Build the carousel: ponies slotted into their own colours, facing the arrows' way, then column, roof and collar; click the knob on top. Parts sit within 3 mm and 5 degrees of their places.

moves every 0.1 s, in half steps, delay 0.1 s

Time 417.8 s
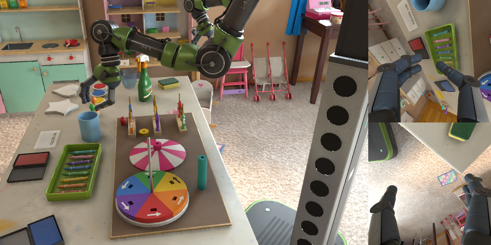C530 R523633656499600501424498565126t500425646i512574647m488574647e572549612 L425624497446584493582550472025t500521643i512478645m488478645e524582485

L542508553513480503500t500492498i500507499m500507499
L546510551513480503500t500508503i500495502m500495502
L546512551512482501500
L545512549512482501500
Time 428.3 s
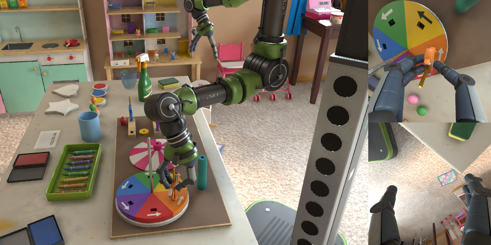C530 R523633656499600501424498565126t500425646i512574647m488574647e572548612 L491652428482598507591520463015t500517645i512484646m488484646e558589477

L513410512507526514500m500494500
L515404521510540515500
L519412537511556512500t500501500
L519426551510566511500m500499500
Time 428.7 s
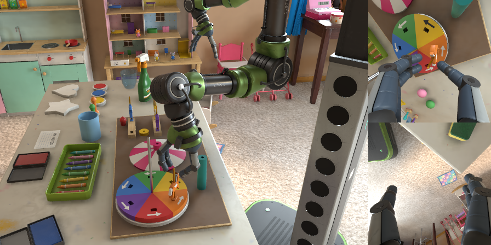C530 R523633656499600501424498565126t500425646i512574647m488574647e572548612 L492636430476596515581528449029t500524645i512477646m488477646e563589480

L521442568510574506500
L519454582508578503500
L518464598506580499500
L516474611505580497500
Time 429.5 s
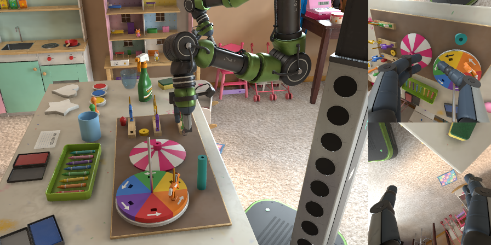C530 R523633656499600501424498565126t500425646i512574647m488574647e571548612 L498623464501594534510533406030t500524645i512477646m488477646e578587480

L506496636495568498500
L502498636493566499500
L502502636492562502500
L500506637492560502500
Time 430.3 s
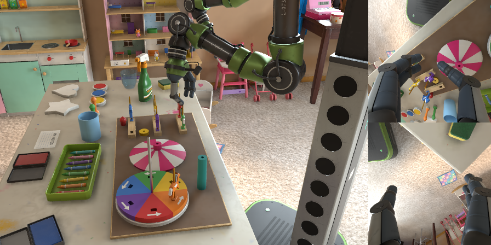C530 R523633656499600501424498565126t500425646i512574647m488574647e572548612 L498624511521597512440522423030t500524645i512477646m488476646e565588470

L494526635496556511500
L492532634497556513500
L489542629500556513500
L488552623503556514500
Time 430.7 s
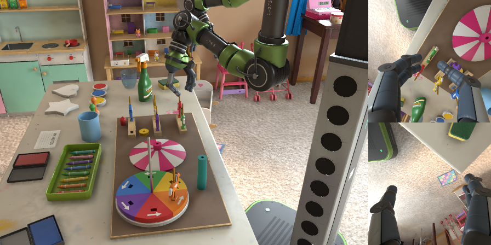C530 R523633656499600501424498565126t500425646i512574647m488574647e572549612 L497629534517599502416515448030t500524645i512477646m488477646e556589478

L487566607504552512500
L487576590507546510500
L488586564508536507500
L489588541509526504500
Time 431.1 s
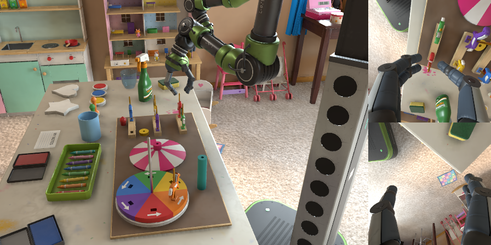C530 R523633656499600501424498565126t500425646i512574647m488574647e572549612 L494640552511599499403510476030t500524645i512477646m488477646e552588484

L495580521507516501500
L496566509
L499550503
L500536500502500499500
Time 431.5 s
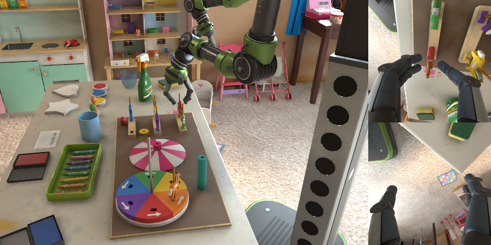C530 R523633656499600501424498565126t500425646i512574647m488574647e572549612 L493654557510599501401510486030t500524645i512477646m488477646e551588486

L499520498
L499508498
hold
hold
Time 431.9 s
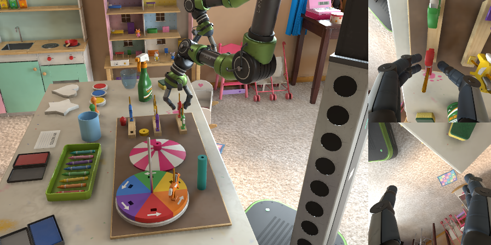C530 R523633656499600501424498565126t500425646i512574647m488574647e572549612 L493658557511599501402511486030t500524645i512477646m488477646e551588486

hold
L502498499t500496500i500504500m500505500
L503498501
hold
Lt500496500i500504500m500505500
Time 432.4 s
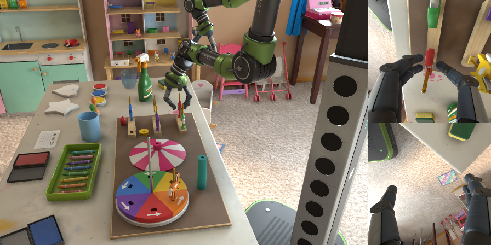C530 R523633656499600501424498565126t500425646i512574647m488574647e572549612 L493658557511599501402511486023t500521645i512480646m488481646e551588486

Li500504500m500505500
Lt500496500i500504500m500505500
Lt500496500i500504500m500505500
Li500504500m500505500
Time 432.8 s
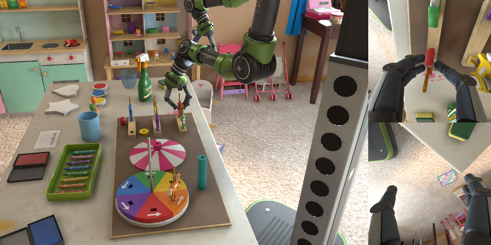C530 R523633656499600501424498565126t500425646i512574647m488574647e572549612 L493658557511599501402511486014t500516645i512485646m488486647e551588486

Lt500496500i500504500m500505500
L501496497t500496500i500504500m500505500
L501490497t500501500i500504500m500500499
L501484497t500496498i500503499m500504498
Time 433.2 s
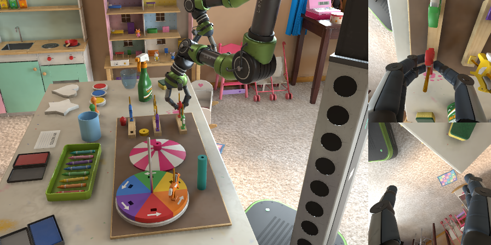C530 R523633656499600501424498565126t500425646i512574647m488574647e572549612 L493657557511599501402511486009t500515646i512488647m488489647e551588486

L502478499t500488494i500508496m500510495
L502474499t500480491i500513494m500515494
L502468499t500480490i500514493m500516493
L501460497t500481491i500514494
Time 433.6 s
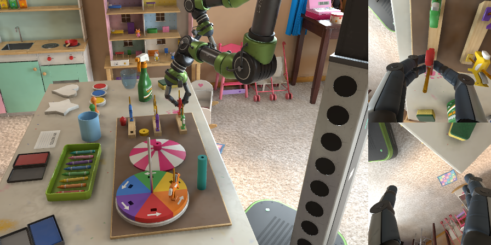C530 R523633656499600501424498565126t500425646i512574647m488574647e572549612 L493653557511599501402511486006t500513644i512489646m488490646e551588485

L498444492500496500500t500482491
L497426481500492500500
L495410460501484497500
L493402438501478497500
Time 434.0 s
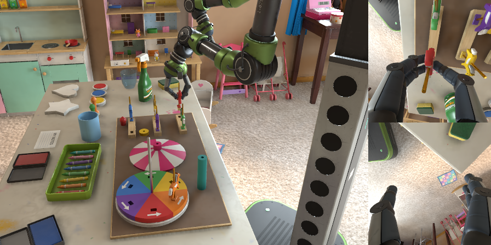C530 R523633656499600501424498565126t500425646i512574647m488574647e572549612 L493641554511599502402511482006t500513644i512489646m488490646e552588484

L493406416501472497500
L494414400502468499500
L499428386502464499500
L499438379502462499500
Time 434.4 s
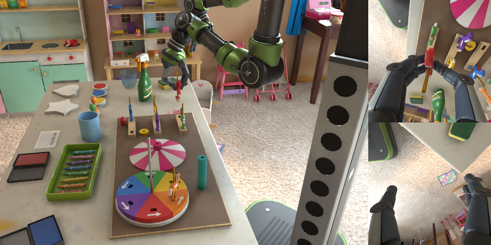C530 R523633656499600501424498565126t500425646i512574647m488574647e572549612 L492626538511599506407512465006t500513644i512489646m488490646e557589477

L501448374499462498500
L502454371499464498500
L505462368499464498500
L505468368501464497500
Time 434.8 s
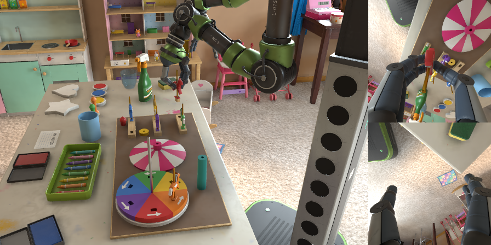C530 R523633656499600501424498565126t500425646i512574647m488574647e572548612 L492618517510599509417514445006t500513644i512489646m488490646e565588470

L506474365501464497500
L506476365500464500500
L505482363500464500500
L503484364499464498500
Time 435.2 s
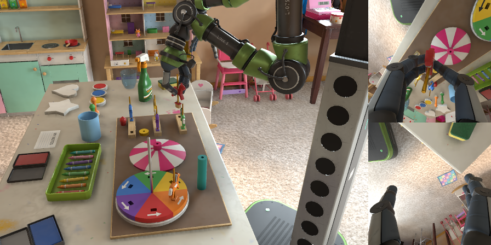C530 R523633656499600501424498565126t500425646i512574647m488574647e572548612 L493613494509599513431515429006t500513644i512489646m488490646e575587469

L500490363501464497500
L499494361501462497500
L497498360502462499500
L493500362502462499500
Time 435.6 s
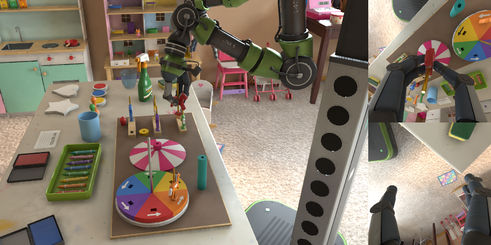C530 R524633656499600501424498565126t500425646i512574647m488574647e572548612 L493612470507598517449518416006t500513644i512489646m488490646e578587476

L489506362501462497500
L484512362501460497500
L478522363501458497500
L473530366501456497500
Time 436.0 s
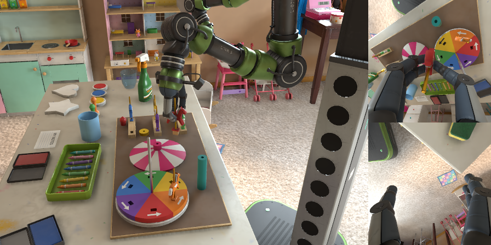C530 R523633656499600501424498565126t500425646i512574647m488574647e572548612 L491613447504598520471520407006t500513644i512489646m488490646e568588480

L465542374499456498500
L458554382499456498500
L453570398497458499500
L452584414495462498500
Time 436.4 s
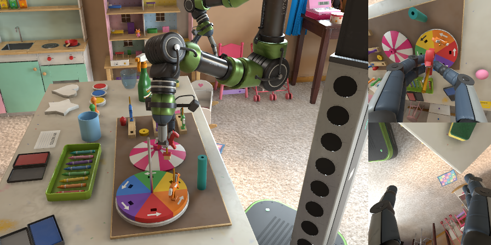C530 R523633656499600501424498565126t500425646i512574647m488574647e572548612 L484622427500598522496522402006t500513644i512489646m488490646e555589475

L458596438490470498500
L465602457488476499500
L477596476488484499500t500483492i500515493
L487580487488492499500
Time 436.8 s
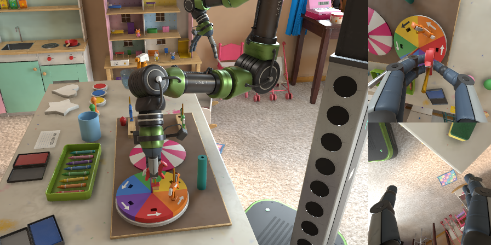C530 R523633656499600501424498565126t500425646i512574647m488574647e572548612 L477639418499599516512517402006t500513644i512489646m488490646e549588471

L496552496
hold
hold
hold
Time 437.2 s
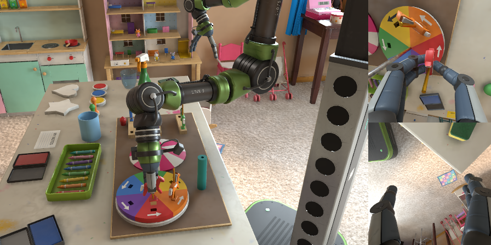C530 R523633656499600501424498565126t500425646i512574647m488574647e572548612 L476645417499599513513513402006t500513644i512489646m488490646e549588471

hold
L500508500498498501500
L500518500
hold
L503508501
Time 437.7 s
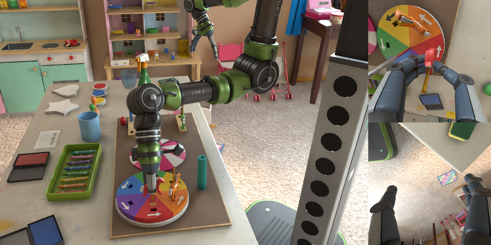C530 R523633656499600501424498565126t500425646i512574647m488574647e572548612 L476648417499599512514512402006t500513644i512489646m488490646e549588471

hold
hold
hold
L502502499500504500500
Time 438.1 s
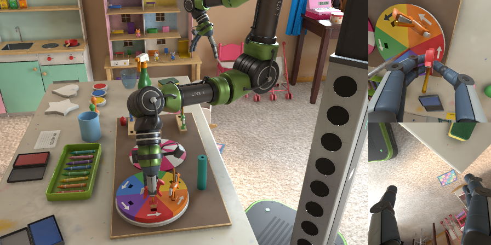C530 R523633656499600501424498565126t500425646i512574647m488574647e572548612 L476648417498599512514512402006t500513644i512489646m488490646e549588471

L502508499500508500500
L502512499
L503512501
L502512499
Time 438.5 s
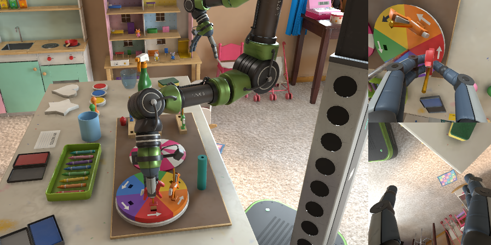C530 R523633656499600501424498565126t500425646i512574647m488574647e572548612 L476650417499599512511512401006t500513644i512489646m488490646e550588471

L502510499
L502512499
L502512499
L503514501
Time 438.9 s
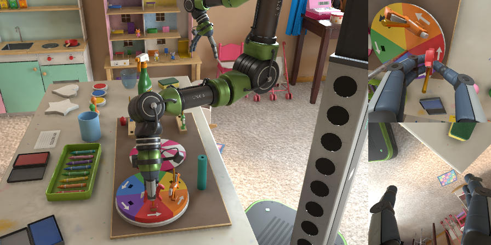C530 R523633656499600501424498565126t500425646i512574647m488574647e572548612 L476652417499599512511512401006t500513644i512489646m488490646e549588471

L502512499
L503510501
L502508499
hold
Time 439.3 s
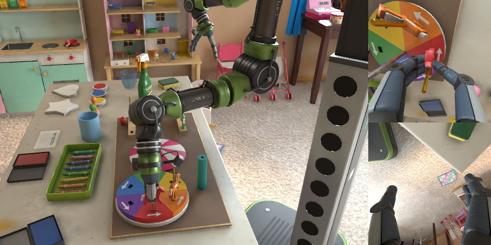C530 R523633656499600501424498565126t500425646i512574647m488574647e572548612 L476654417499599512511512401006t500513644i512489646m488490646e549588471

hold
hold
Lt500491497i500508497m500509497
L502498499t500501500i500501500m500501500
Lt500502500i500499500m500499500
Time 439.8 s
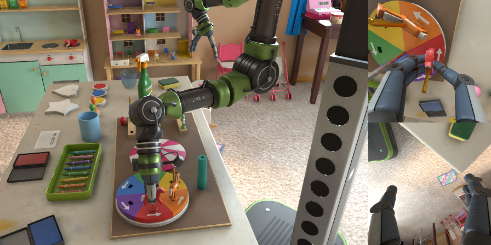C530 R523633656499600501424498565126t500425646i512574647m488574647e572548612 L476654417499599512511512401007t500514644i512488646m488489646e549588471

L503496501t500502500i500497500m500497500
L500486500t500503500i500496500m500496500
L496472500502502499500t500508500i500491500m500489500
L478454500505512497500t500508500i500491500m500490500
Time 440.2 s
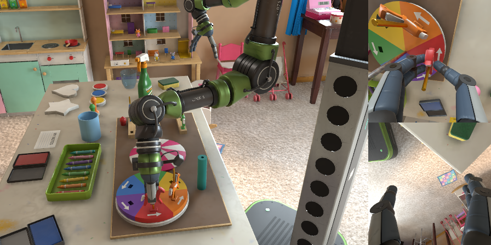C530 R523633656499600501424498565126t500425646i512574647m488574647e572548612 L476653417499599512510512401016t500518645i512484646m488485647e549588471

L458440506508522494500t500506501
L440434519508534489500
L431434537506542486500
L434440560504548485500t500501500m500499500
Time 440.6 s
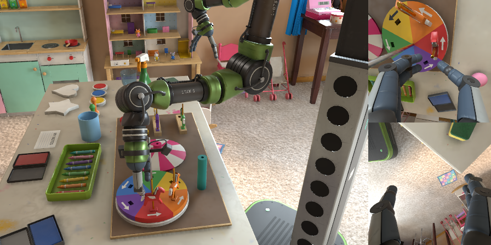C530 R523633656499600501424498565126t500425646i512574647m488574647e572548612 L467642420507598516494517402030t500524645i512477646m488477647e541587468

L446444583500552487500
L467450607496552488500
L484456623495552491500
L500462632495548494500
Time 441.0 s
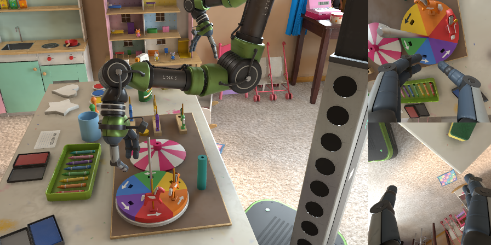C530 R523633656499600501424498565126t500425646i512574647m488574647e572548612 L459633437519598510465516408031t500525645i512477646m488477647e538587470

L509468637496546496500
L518472637494542496500
L524476636494540496500
L528480636495540498500
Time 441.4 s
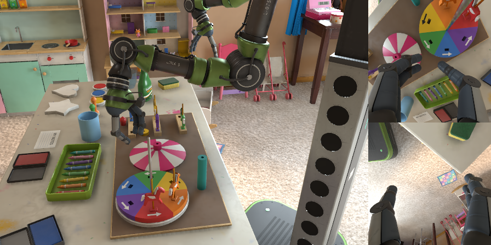C530 R523633656499600501424498565126t500425646i512574647m488574647e572549612 L461628460523597500442514420031t500525645i512477646m488477647e544588476

L528482636495540498500
L531486637495538498500
L531488637495538498500
L533492636495540498500
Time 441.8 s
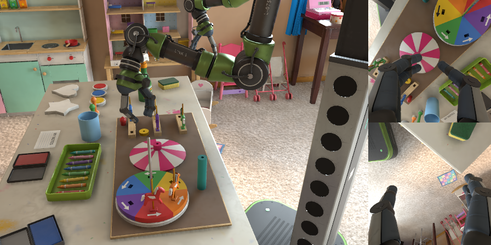C530 R523633656499600501424498565126t500425646i512574647m488574647e572549612 L466626484523597490425511435031t500525645i512477646m488477647e548588479

L531498637495542498500
L529506638494544496500
L526514635492544497500
L520528629493544499500
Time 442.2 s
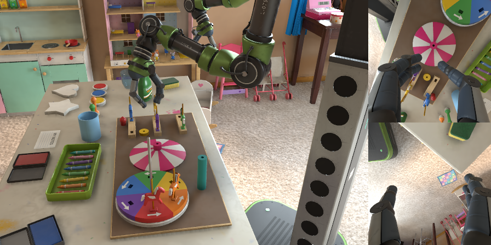C530 R523633656499600501424498565126t500425646i512574647m488574647e572549612 L471626508521596479411510456031t500525645i512477646m488477647e547588482

L516544615493542499500
L510564596493538499500
L505580576494532501500
L502594553495524503500
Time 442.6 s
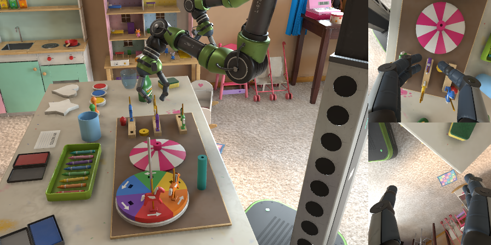C530 R523633656499600501424498565126t500425646i512574647m488574647e572549612 L472636526515594470403508478031t500525645i512477646m488477647e545587488

L501600533497516504500
L502590517498510505500
L501574506
L501554502502502504500
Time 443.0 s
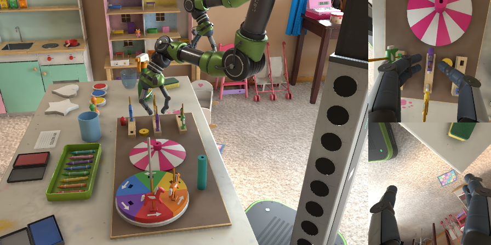C530 R523633656499600501424498565126t500425646i512574647m488574647e572549612 L472652530511594466401506486031t500525645i512477646m488477647e544587490

L500538500
L501522497
hold
hold
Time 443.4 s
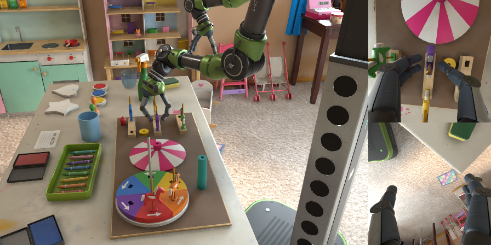C530 R523633656499600501424498565126t500425646i512574647m488574647e572549612 L472657530510594467401505486031t500525645i512477646m488477647e543587490

hold
hold
Lt500496500i500504500m500505500
hold
Lt500496500m500505500
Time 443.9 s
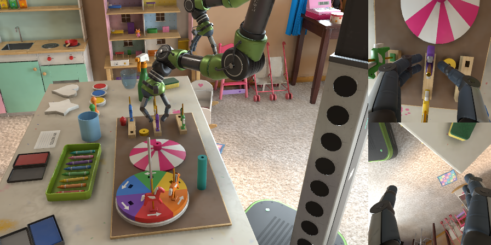C530 R523633656499600501424498565126t500425646i512574647m488574647e572549612 L472657530510594467401505486025t500522645i512480646m488480647e543587490

Lt500496500i500504500m500505500
Lt500496500i500504500m500505500
Lt500496500m500505500
Lt500496500i500504500m500505500
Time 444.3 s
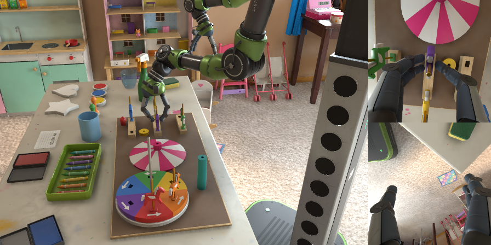C530 R523633656499600501424498565126t500425646i512574647m488574647e572549612 L472657530510594467401505486016t500518645i512484646m488485647e543587490

Lt500496500i500504500m500505500
Lt500496500m500505500
Lt500496500i500504500m500505500
Lt500501500i500504500m500500499
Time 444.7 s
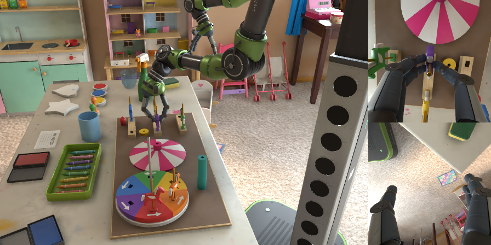C530 R523633656499600501424498565126t500425646i512574647m488574647e572549612 L472657530510594467401505486009t500514646i512487646m488489647e543587490

Lt500496498i500502499m500504498
L502500499t500488494i500507496m500510495
Lt500480490i500512494m500516493
L502494499t500480490i500514494m500517493
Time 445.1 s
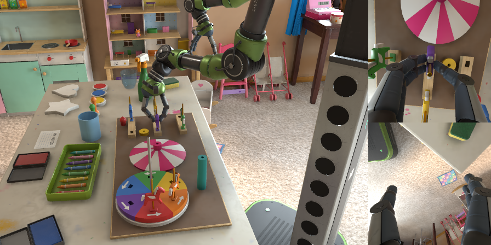C530 R523633656499600501424498565126t500425646i512574647m488574647e572549612 L472658530510594467401505486007t500513644i512488645m488490646e543587490

L502486499
L501480497
L499474498
L500470496
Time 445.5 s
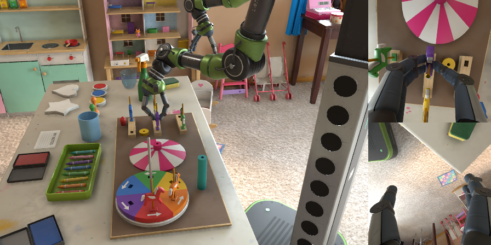C530 R523633656499600501424498565126t500425646i512574647m488574647e572549612 L472655530510594467401505486006t500512644i512489645m488490646e544587490

L500464491
L497464477500496500500
L495466455500492500500
L489472429499488498500
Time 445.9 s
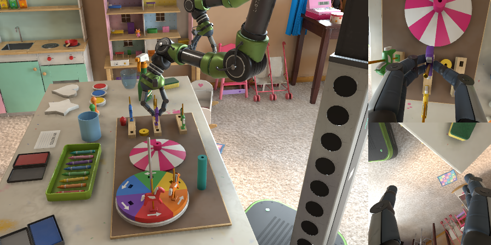C530 R523633656499600501424498565126t500425646i512574647m488574647e572549612 L471649527510594468401505484006t500512644i512488646m488490647e545587488

L484478403501484497500
L478484381501482497500
L475488371501480497500
L474492365499480498500
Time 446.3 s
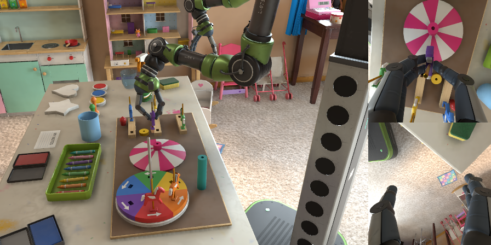C530 R523633656499600501424498565126t500425646i512574647m488574647e572549612 L468646509515594470404507474006t500512644i512488646m488490647e549588482

L474494365499480498500
L474496365498482501500
L474496365498482501500
L476496364497482499500
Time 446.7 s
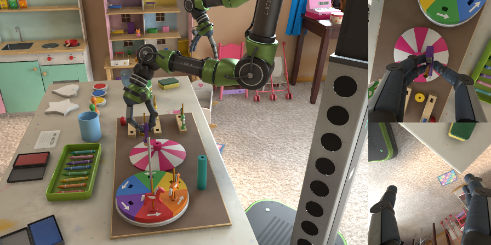C530 R523633656499600501424498565126t500425646i512574647m488574647e572549612 L463645485519594472407508463006t500512644i512488646m488490647e551589478

L478496363499482498500
L481496364499484498500t500482492i500514494m500517492
L482496363499484498500
L487496363499484498500
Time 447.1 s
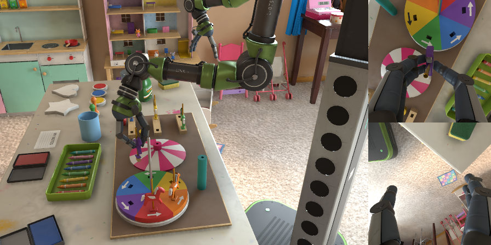C530 R523633656499600501424498565126t500425646i512574647m488574647e572549612 L460645462524594474412510453006t500512644i512488646m488490646e549588477

L491496363499482498500
L496498368499482498500
L499500375500484500500
L500504390500486500500
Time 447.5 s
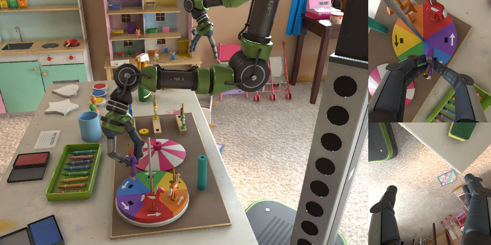C530 R523633656499600501424498565126t500425646i512574647m488574647e572549612 L459645438528593478418511444006t500512644i512488646m488490646e544588474

L504508411498488501500
L503510436496490502500
L503516462497494504500
L502514481
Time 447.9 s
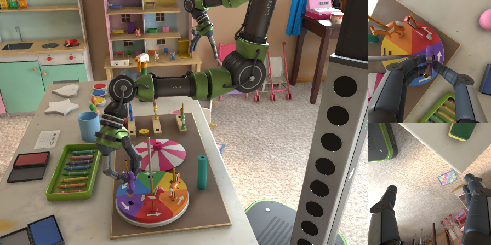C530 R523633656499600501424498565126t500425646i512574647m488574647e572548612 L459647426528594479421510439006t500512644i512488646m488490646e541587471

L504510494
hold
hold
hold
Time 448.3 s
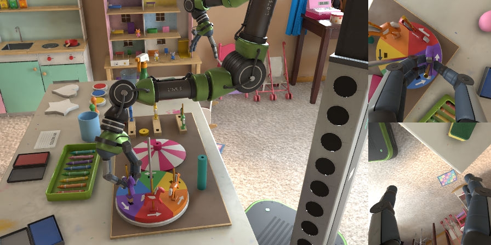C530 R523633656499600501424498565126t500425646i512574647m488574647e572548612 L459648425528594479421509439006t500512644i512488646m488490646e541587471

hold
L503502501
L503506501
L503510501
L503510501
L500510500
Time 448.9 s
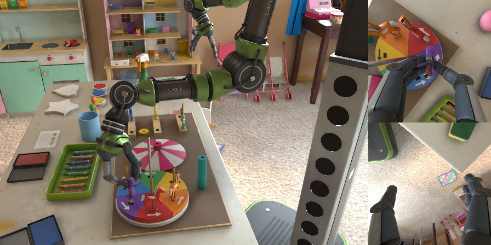C530 R523633656499600501424498565126t500425646i512574647m488574647e572548612 L459650425528594479422509439006t500512644i512488646m488490646e541587471

L502510499
L502512499
L503514501
L503514501
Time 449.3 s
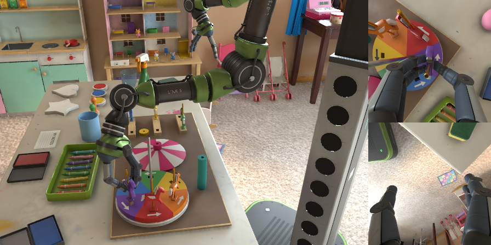C530 R523633656499600501424498565126t500425646i512574647m488574647e572548612 L459652425528594479421509439006t500512644i512488646m488490646e540587471

L503512501
L502510499
L502506499t500483492i500515493m500518491
hold
